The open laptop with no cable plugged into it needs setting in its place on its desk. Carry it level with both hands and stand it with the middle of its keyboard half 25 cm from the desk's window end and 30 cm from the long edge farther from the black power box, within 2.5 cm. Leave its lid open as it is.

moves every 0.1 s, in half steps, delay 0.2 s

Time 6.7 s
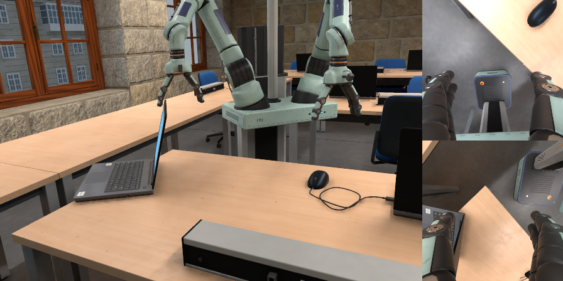C516 R459556621500600500595500530152t500408677i515590678m485590678e486445695 L612568574500600500405500470152t500592677i515409678m485409678e634452646

hold
Le490498503
Le475498504
Le466496507
Le461498507
Le459498506
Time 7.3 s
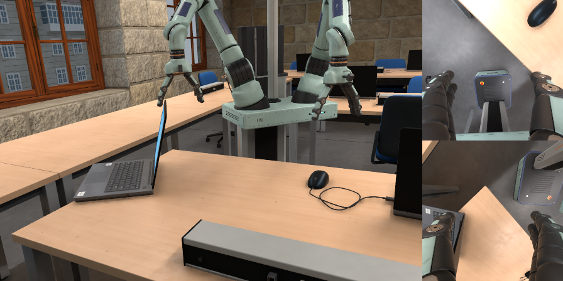C516 R459556621500600500595500530152t500408677i515590678m485590678e486445695 L612568574500600500405500470152t500592677i515409678m485409678e632452646

Le459500506
Le459500506
Le459504506
Le459504506
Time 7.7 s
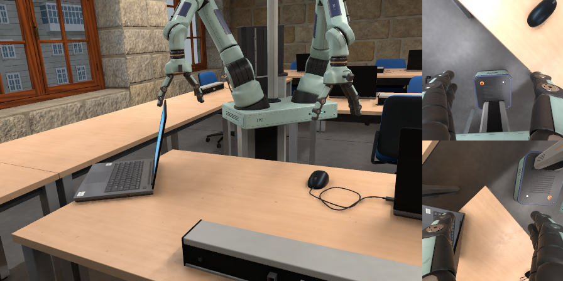C516 R459556621500600500595500530152t500408677i515590678m485590678e486445695 L612568574500600500405500470152t500592677i515409678m485409678e624451648

Le457506506
Le456506505
Le456508505
Le456510505
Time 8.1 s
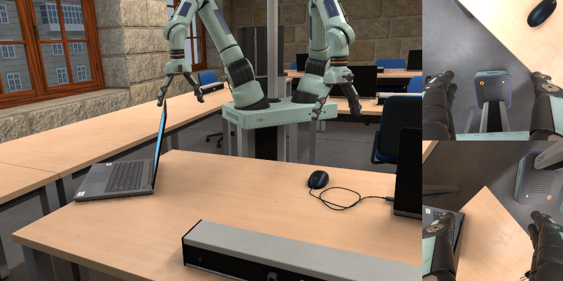C516 R459556621500600500595500530152t500408677i515590678m485590678e486445695 L612568574500600500405500470152t500592677i515409678m485409678e613453649

Le456512505
Le456514503
Le454516502
R497500501 L498500499t500498500i500502500m500502500e456516503
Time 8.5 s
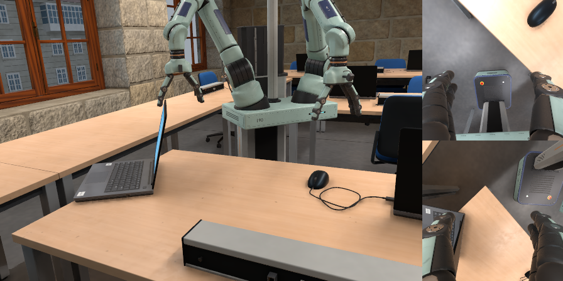C516 R459556621500600500595500530152t500408677i515590678m485590678e486445695 L612568574500600500405500469152t500592677i515409678m485409678e604455650

R485502499500506500500 L485502499496504501500t500494500i500506500m500506500e468510507
R468502499497512501500 L463504495491508501500t500491500i500509500m500509500e476502514
R441506498495524502500 L433508490483514500500t500490500i500510500m500510500e471498526
R418508498495532502500 L405510487477518500500t500490500i500510500m500510500
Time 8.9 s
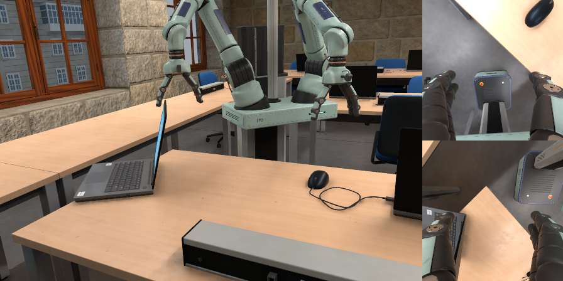C516 R456556621500600499596501526152t500408677i515590678m485590678e486445694 L608569573499600497404498472148t500586677i515416678m485416678e596457652

R406510495495536502500 L392512486475520499500t500492500i500510500m500510500
R407512492494536504500 L393512484474522501500t500493500i500510500m500510500
R410512490493538506500 L393512484474522501500t500494500i500511500m500511500
R415510488494536504500 L397510486474522501500t500494500i500511500m500511500
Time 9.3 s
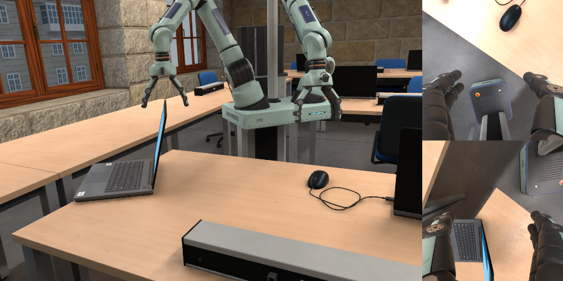C516 R440558620498600497600502505152t500408677i515590678m485590678e485444688 L590571570498598483401496485126t500576677i515427678m485427678e590457658

R426510488494532504500 L407510487476518502500t500493500i500511500m500511500
R437510486496526505500 L421510488480516503500t500493500i500510500m500510500
R447508487497524503500e514496403 L431508490482514502500t500492500i500504500m500504500
R456506486497520503500e529496385 L444506490485512501500t500492500i500504500m500504500
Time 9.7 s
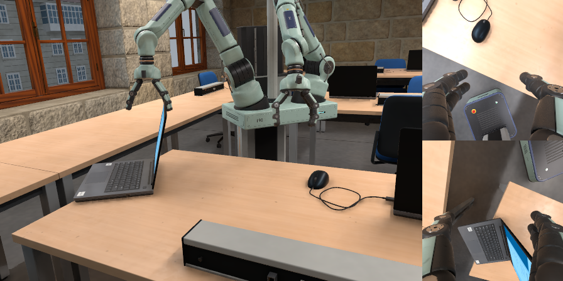C516 R421561617494600494597504478152t500408677i515590678m485590678e483444669 L567573566493594465400493502103t500567677i515441678m485441678e581459664

R462504486496516505500e530504388 L451506493489510502500t500492500
R466506488497514503500 L458504493489508502500t500496500i500507500m500507500
R467504486497514503500 L458504493489510502500t500502500i500501500m500501500
R465508485497518503500 L451506493489510502500t500500499
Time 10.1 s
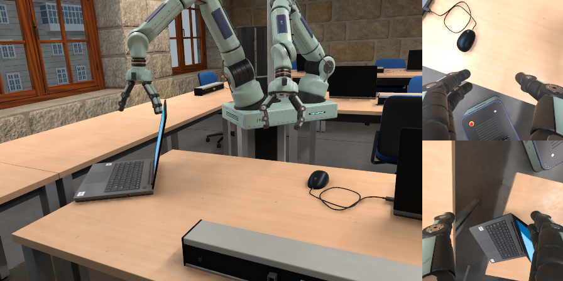C516 R414561614492599493594505467152t500408677i515590678m485590678e488444651 L557574564490590458401493509091t500559677i515445678m485445678e578461665

R456510475495524502500 L436508489483514500500t500498500i500501500m500501500
R442512466495530502500 L413510487478518501500t500488499i500509499m500509499
R435516457494534504500 L399512484476520502500t500498500i500499500m500499500
R435518451494536504500e479554422 L395514483474520501500
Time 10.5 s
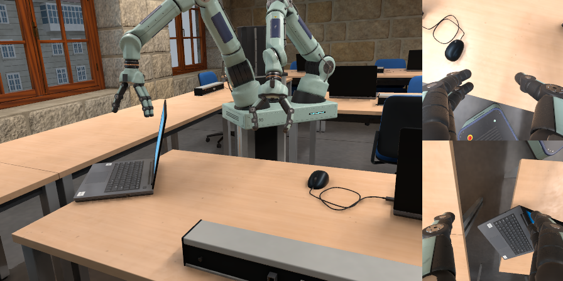C516 R405563610490599492588505452152t500408677i515590678m485590678e488448636 L545576562485585450402494519088t500558677i515447678m485447678e575463666

R440516444494536504500e479558424 L395512483473522503500t500504500
R442516438493536506500e480560433 L393512484473524503500
R444518433493536506500e480562437 L394514482473522503500
R447518430493536506500e481566440 L393514484473522503500
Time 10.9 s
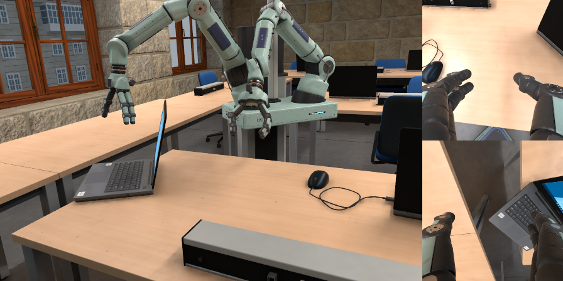C516 R390567598485598491570505428152t500408677i515590678m485590678e481463615 L520579558475574438407499536088t500556677i515446678m485446678e567471664

R449518424494536504500e480570444 L394512482473522503500
R452520421492538504500e481574448 L394514481473522503500
R453520419492538505500 L394514482471522502500
R453518419493536506500 L395514483471524502500
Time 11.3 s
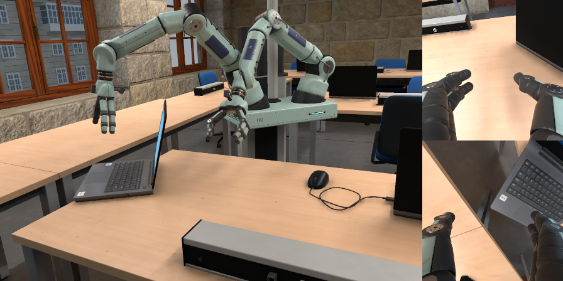C516 R380571584481598492551503414152t500408677i515590678m485590678e478475606 L500581555465563430413505548088t500556677i515446678m485446678e561479662

R457518418493534506500 L399512484473522503500
R460516422494532504500 L407512481476520502500
R463514431494530504500 L414512485480520503500e494564464
R466512441494526504500 L426510486482516502500e501558462
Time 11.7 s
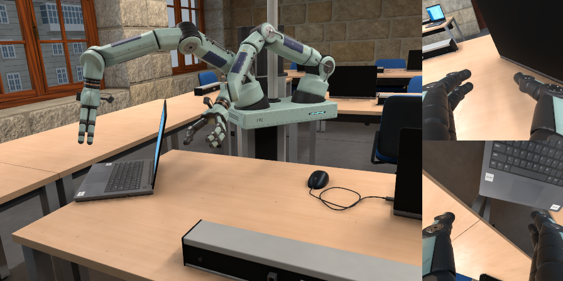C516 R369576565476597495524500403152t500408677i515590678m485590678e470497596 L475584550452548426422516560088t500556677i515446678m485446678e553498658

R472510447494520504500 L441506487484514503500e497554473
R480506463495516502500 L454504492487510502500e495544483
R485504477497510503500 L470504495491508501500e497532486
L486502497
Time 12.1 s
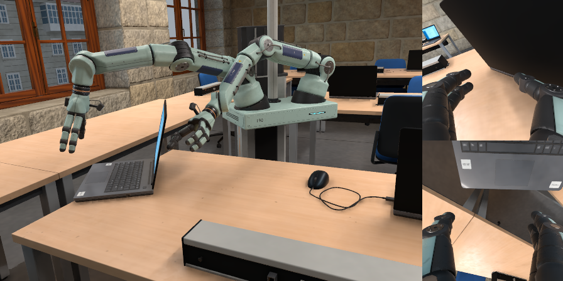C516 R364578555474596496509498400152t500408677i515590678m485590678e463509597 L463585548445540426428522566088t500556677i515446678m485446678e552507654

hold
R500496500498500499500 L501498498499500502500
R500498500
hold
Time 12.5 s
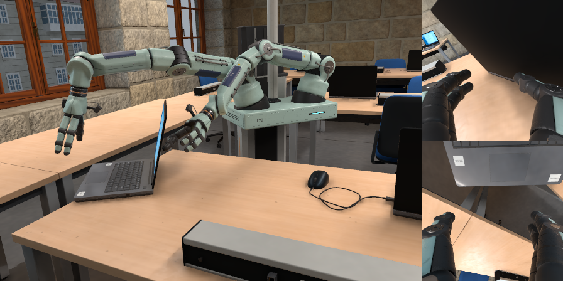C516 R363579553473596496505497400152t500408677i515590678m485590678e460513599 L460585548443538427429523567088t500556677i515446678m485446678e551511653

hold
R500502500 L502504501
R500514500e503518499 L502516501e501516498
R500532500e503534497 L500534500e503534499
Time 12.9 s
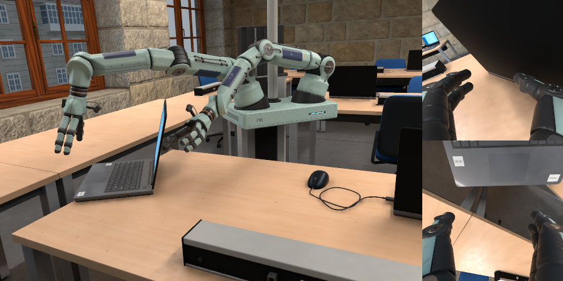C516 R362579553473596496505497400152t500408677i515590678m485590678e459513599 L460586548443537426429523566088t500556677i515446678m485446678e551511652

R502548501e503544497 L500548500e500546500
R500552500e503544499 L500550500e498548499
R500546500e501542498 L499546502e500544500
R500536500e500536500 L500536500e501536498
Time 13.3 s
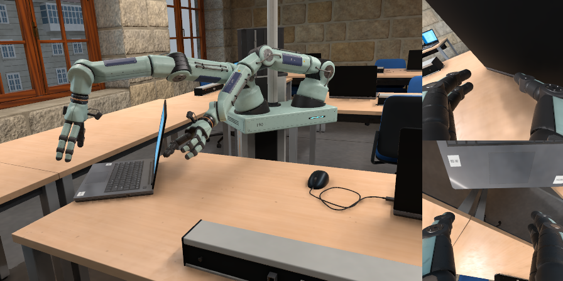C516 R363587553473596496505497400152t500408677i515590678m485590678e459519599 L460593548443537427429523566088t500556677i515446678m485446678e551517652

R500532500e500534500 L500530500e502532501
R502532501e502534501 L502532501e500534500
R502538501e502538501 L500538500e500540500
R500542500e500542500 L500542500e500542500
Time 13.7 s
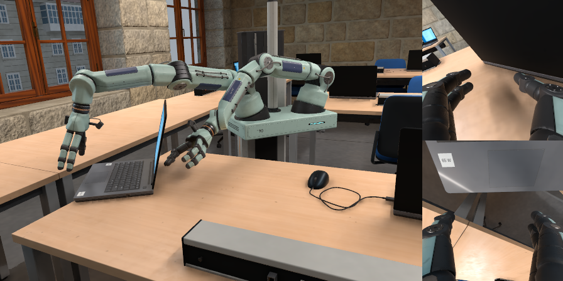C516 R362595553473596496505497400152t500408677i515590678m485590678e459528599 L460601548443537426429523566088t500556677i515446678m485446678e551526652

R500536500e500538500 L500536500e500536500
R500526500e499534502 L500526500e501530503
R500512500e499524504 L502514501e501518503
R500504500e499510502 Le499512504
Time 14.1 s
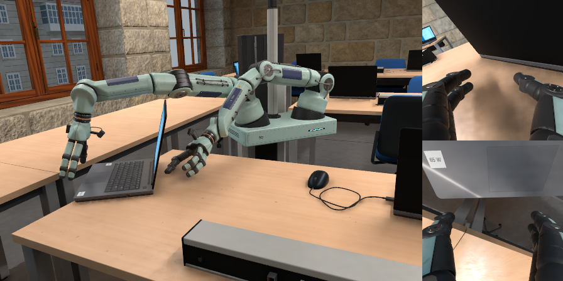C516 R363603553473596496505497400152t500408677i515590678m485590678e459537599 L460609548443536426429523566087t500555676i515446678m485446678e552535652

hold
hold
hold
Lt500502501
Le499506497
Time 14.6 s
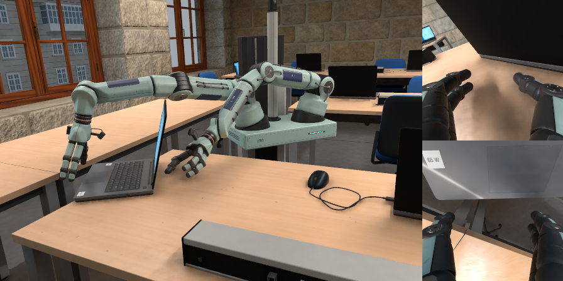C516 R363604553473596496505497400152t500408677i515590678m485590678e459539599 L460609548443536427429522567087t500555676i515446678m485446678e552535652

Le504504489
Lt500503500e511502483
Le511504483
Le511506481
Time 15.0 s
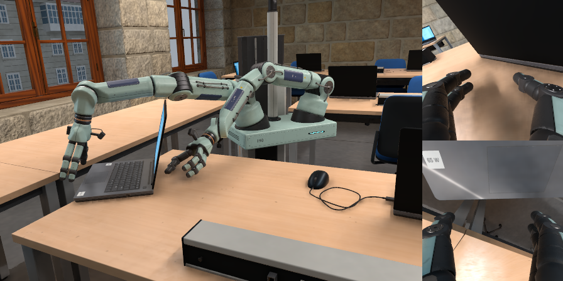C516 R363604553473596496505497400152t500408677i515590678m485590678e459539599 L460609548442536427429522567087t500555677i515446678m485446678e553535650

Lt500503500e515506478
Le515506478
Le517506476
Le517508476
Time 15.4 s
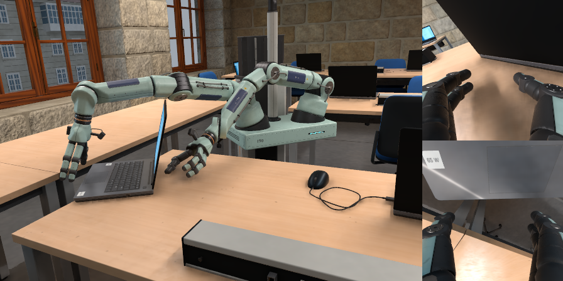C516 R363604553473596496505497400152t500408677i515590678m485590678e459539599 L460609548443536427429522567088t500556677i515446678m485446678e558534644

Lt500503500e517510476
R500506500 L497512501e513512481
R503520503501500496500 L489506502e497514497
R505534504501500492500 L475502504
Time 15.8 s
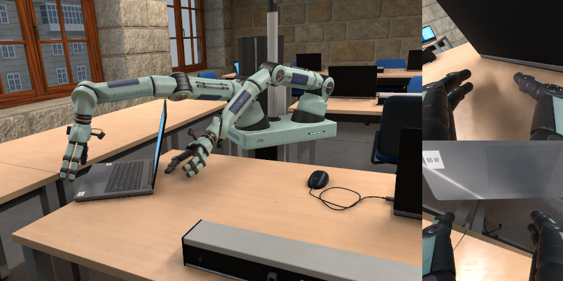C516 R363604553473596496505497400152t500408677i515590678m485590678e459539599 L460609548443536427429522566088t500556677i515446678m485446678e561535640

R505534504501500492500 L468502501
R509526503 L467504498
R512524507502500494500 L468506495t500501500
R519516501502500494500 L467506498t500499500
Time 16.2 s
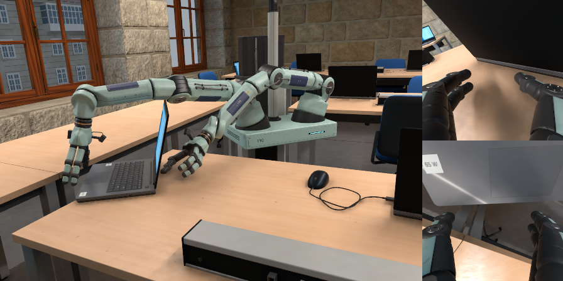C516 R364608553477597496506497400152t500408677i515590678m485590678e457542600 L456609548443537427429522566090t500558677i515446678m485446678e559538641

R526506499501500496500 L474506495
R530504498 L473504492
R534500500 L476504491498496499500t500506501
R539502499 L474502497t500512502
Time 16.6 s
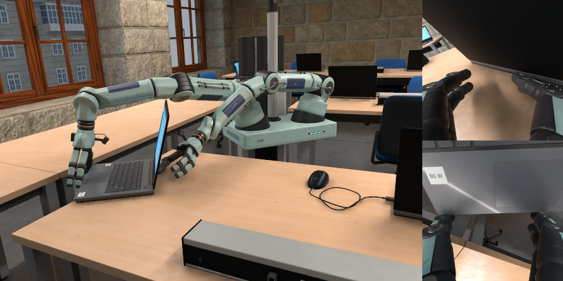C516 R367611555479598497506498400152t500408677i515590678m485590678e461540597 L449609547442538428430522568081t500550676i515446678m485446678e555544644

R540502495 L475498497t500521503
R539502493 L477492500t500530504
R538500490t500496498i500497501 L480484501t500537504
R539496487 L480474503t500543504
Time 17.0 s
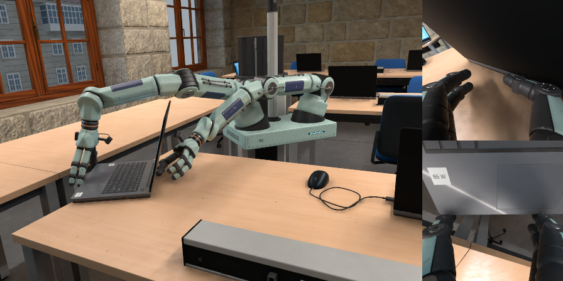C516 R369610557477597499498499400152t500411678i515593677m485590678e467535594 L447610546443539428431524568064t500532672i515446678m485446678e554551644

R539492487t500495498i500495502 L478466507t500548503
R500498500500498500500t500495498 L499500502500500500500t500553501
Rt500495498 L496502505t500555499
R503498497i500497501 Lt500551495
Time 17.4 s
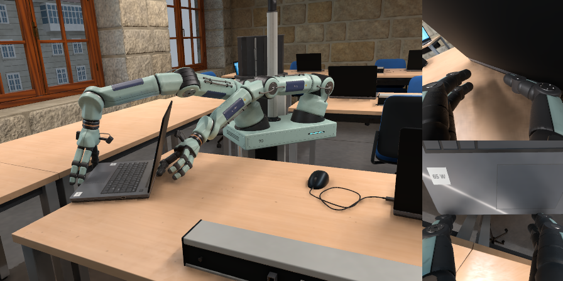C516 R370610557477597500496499400152t500409677i515591678m485590678e468534593 L448609545443540428432526569067t500536674i515446678m485446678e555550644

R508500495 L480512520t500545493
R510500497i500499500
Ri500500499 L479512522t500543493
R512500496 L479512522501500503500
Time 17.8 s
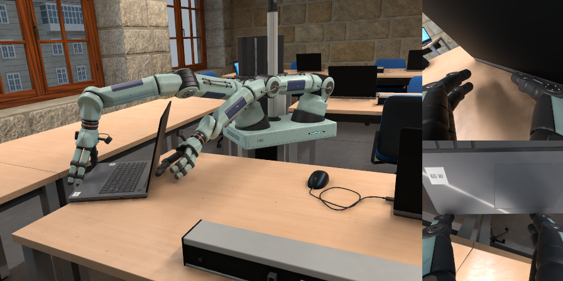C516 R369610558476597500495499400152t500407676i515588679m485590678e466535594 L450609543443540428432526568083t500551676i515446678m485446678e556549643

R513500494t500499499i500501500
R514500492
R517500489i500502500
R517500487 L483512517
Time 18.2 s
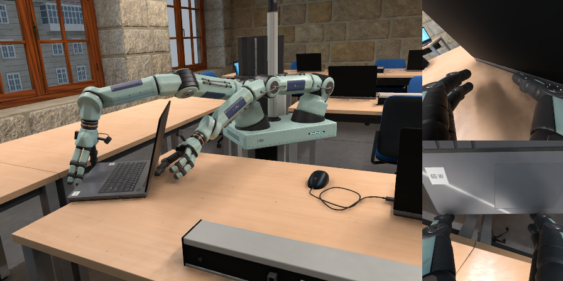C516 R368610559476597500495499400152t500408676i515589679m485590678e466536594 L449609543442539428432525568085t500553676i515446678m485446678e556549643

L482512519t500540494
hold
R517500489i500502499 Lt500539494
hold
Rt500499500 Lt500538494
Ri500503498
hold
Ri500504498 Lt500537495
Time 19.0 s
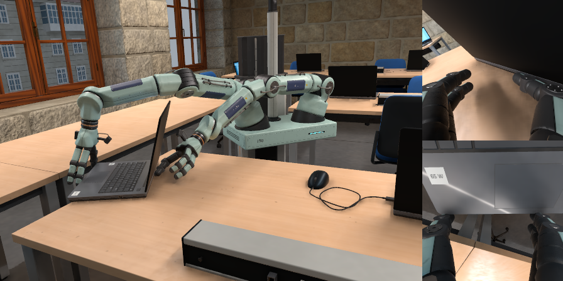C516 R368610559476597500495499400152t500407676i515589679m485590678e466535594 L449609543443539428431525568085t500553675i515446678m485446678e556548643

hold
hold
Ri500504498
Ri500505498 Lt500536496
hold
hold
Lt500535496
R517500487t500500499i500505498
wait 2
Rt500499500i500505498 Lt500534497
hold
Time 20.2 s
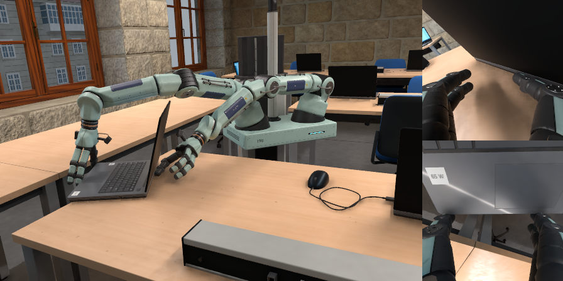C516 R368610559476597500495499400152t500409676i515590678m485590678e466535594 L449609543443539428431525568085t500553675i515446678m485446678e556549643

hold
Rt500499500
Ri500506497
hold
Lt500534497
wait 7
Rt500499499
Ri500507497
hold
Rt500498499
hold
hold
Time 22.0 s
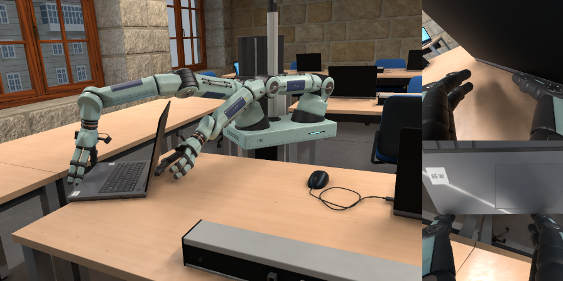C516 R368610559476597500495499400152t500408677i515590678m485590678e466535594 L449609544443539428431525568084t500552675i515446678m485446678e555549643

hold
hold
hold
Lt500534497
hold
hold
hold
hold
Rt500497499
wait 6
Lt500533498
hold
Ri500508497
Ri500508496 Lt500534497
Rt500498499
hold
hold
Lt500535497
hold
hold
hold
Lt500535496
hold
hold
hold
Lt500535496
hold
hold
Lt500536496
Ri500509497
hold
hold
hold
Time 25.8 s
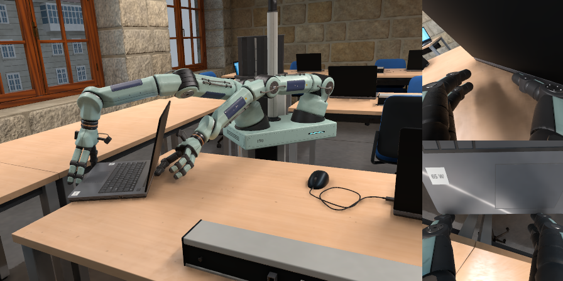C516 R368610559476597500495499400152t500408677i515591678m485590678e466535594 L449609544442539428432525568084t500552676i515446678m485446678e555549643

Ri500507496
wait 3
Ri500508496
hold
hold
Ri500508496
hold
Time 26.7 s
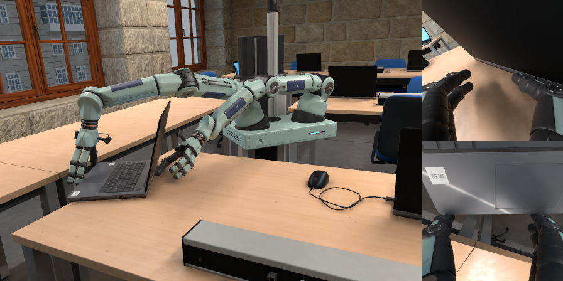C516 R368610559476597500495499400152t500408677i515590678m485590678e466535594 L449609544442539428432525568084t500552676i515446678m485446678e555549643

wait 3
R521502489499492496500 L477510515501500503500
R525502490498490495500 L472508513
R529504491496488492500i500508496 L466506511499500504500t500538496
R531504490496484492500 L465502508498498506500
R533502486t500495498i500506497 L468494507t500543497
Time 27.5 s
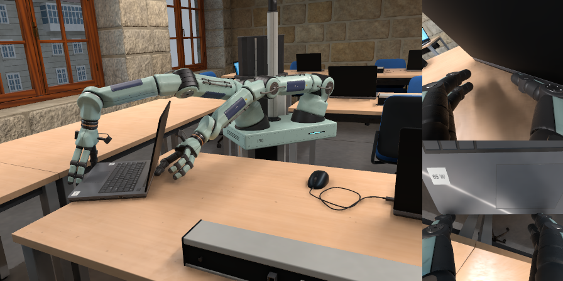C516 R368610560476597501495499400152t500410677i515592677m485590678e466535594 L448609544441540430433524570080t500548674i515446678m485446678e555551642

R534498483 L474486507
R533494480t500493497i500504498 L475478510t500547498
R533488480i500503499 L474468512
R535478481t500493497 L476458514497492509500
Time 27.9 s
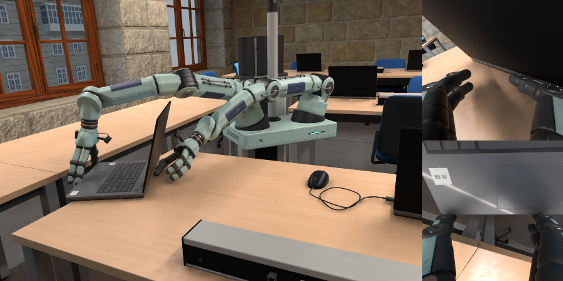C516 R368610561477597502492500400152t500411678i515593677m485590678e466535595 L447609543440540431434525571077t500546673i515446678m485446678e556552641

R537470481t500493497i500503499 L475450516
R545466480i500503498 L479442518
R554468479 L486438514
R566474477 L496444511
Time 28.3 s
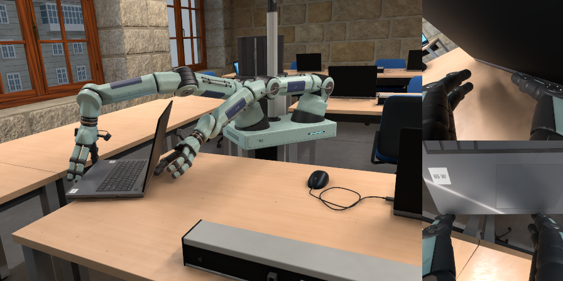C516 R368606561477597502492500400152t500408677i515591678m485590678e467532595 L448606543441540430435528570083t500551675i515446678m485446678e556546642

R568480478 L500452513e497462514
R559488479 L491462514
Lt500541495
hold
